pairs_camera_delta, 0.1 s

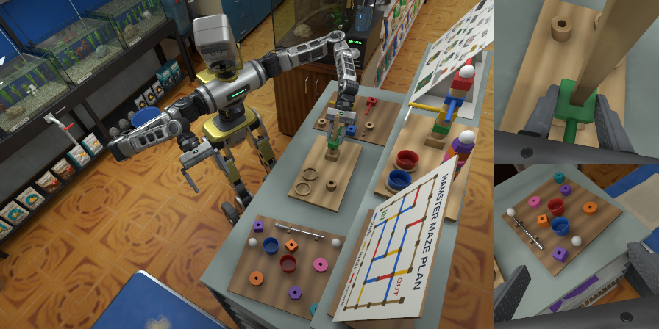R -118 52 997, 53 85 2, -82 51 -27, 110. L 352 -99 1201, -22 96 17, -87 -27 41, 39. Base. Camera 1010, -16 -64 -75

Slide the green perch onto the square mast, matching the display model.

R: position x=+0 y=+0 z=+0 | L: position x=+2 y=+11 z=+14 rotation rx=-0.1 ry=+0.0 rz=+0.0 grip=-10 | base forward=+0 left=+0 turn_left=+0.0
